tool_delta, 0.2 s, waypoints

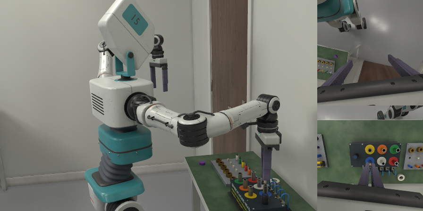R 348 513 1020, 0 100 0, 6 0 100, 8. L -12 309 1732, 0 100 0, -46 0 89, 128. Base. Camera 652, -1 23 97, 100 5 0

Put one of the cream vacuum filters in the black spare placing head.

R500500504500500500498 B500500500
